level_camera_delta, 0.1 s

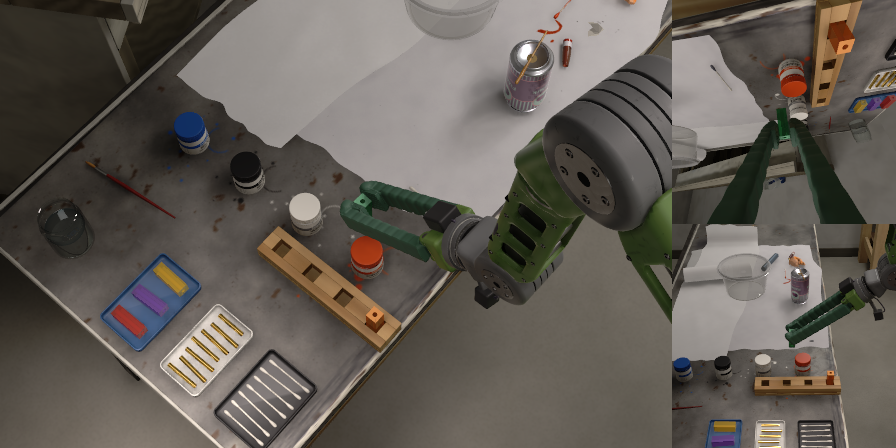R -25 1307 623, -55 64 54, -70 0 -72, 17. Camera 1433, -5 91 41, 100 5 0

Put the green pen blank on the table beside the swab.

R542501533500504500483
